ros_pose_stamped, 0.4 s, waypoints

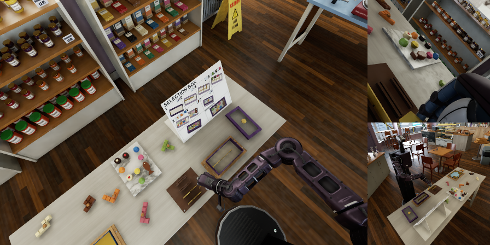R 521 10 97, 17 4 -98, 95 25 18, 0, tips 13 34 104, 21 42 105, 4 42 105, -8 34 48, -18 34 44. Base. Camera 472 106 1008, 34 -27 -90, -72 -69 -6
pose: {position: {x: 0.5206, y: 0.0097, z: 0.0973}, orientation: {x: 0.610, y: 0.788, z: 0.069, w: 0.055}}
gripper: {position: 0.0000}
thumb: {thumb_x: 0.0128, thumb_y: 0.0337, thumb_z: 0.1036}
index: {index_x: 0.0209, index_y: 0.0421, index_z: 0.1049}
middle: {middle_x: 0.0044, middle_y: 0.0423, middle_z: 0.1049}
ring: {ring_x: -0.0084, ring_y: 0.0344, ring_z: 0.0481}
little: {little_x: -0.0180, little_y: 0.0340, little_z: 0.0437}
base: {forward: 0.0000, left: 0.0000, turn_left: 0.000}

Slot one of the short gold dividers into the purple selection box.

pose: {position: {x: 0.5052, y: -0.0503, z: 0.0921}, orientation: {x: 0.474, y: 0.876, z: 0.077, w: 0.043}}
thumb: {thumb_x: 0.0167, thumb_y: 0.0603, thumb_z: 0.0893}
index: {index_x: 0.0156, index_y: 0.0285, index_z: 0.0980}
middle: {middle_x: 0.0041, middle_y: 0.0285, middle_z: 0.0963}
ring: {ring_x: -0.0083, ring_y: 0.0356, ring_z: 0.0470}
little: {little_x: -0.0180, little_y: 0.0351, little_z: 0.0426}
base: {forward: -0.0001, left: -0.0002, turn_left: 0.000}
